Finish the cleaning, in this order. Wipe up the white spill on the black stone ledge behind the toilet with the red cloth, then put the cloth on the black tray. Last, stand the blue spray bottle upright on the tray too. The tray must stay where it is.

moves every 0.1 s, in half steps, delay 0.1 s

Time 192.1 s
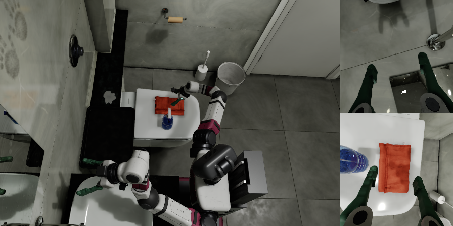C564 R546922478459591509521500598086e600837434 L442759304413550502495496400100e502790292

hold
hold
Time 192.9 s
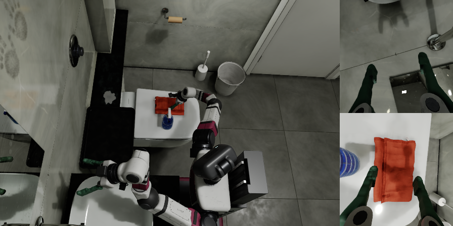C564 R544938478460590514521495598086e596853431 L442759305414550502495496400100e502790292

R494550501
R497536500
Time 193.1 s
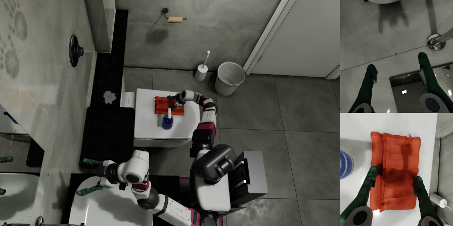C564 R542945478460590515521494598086e592861428 L442759304414550502495496400100e502790292

R499526502
R502520501
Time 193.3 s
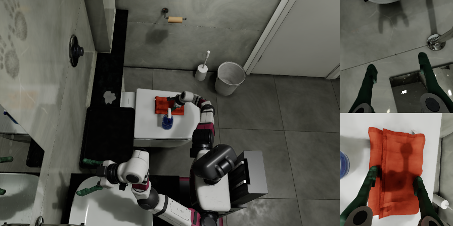C564 R542949478460591515521494598086e589865427 L442759304414550502495496400100e502790292

R503512500
R503508500
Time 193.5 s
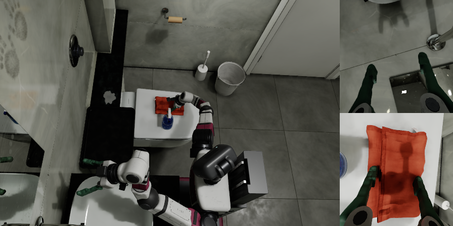C564 R542950478460590514521494598086e587867426 L442759304413550502495496400100e502790292

hold
hold
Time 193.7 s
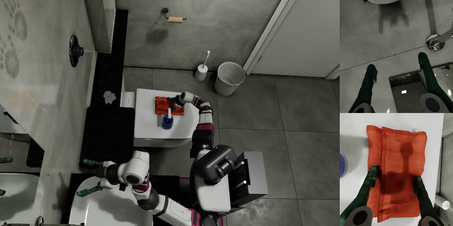C564 R542950478460590514521494598086e587867426 L442759304413550502495496400100e502790292

hold
R500510500
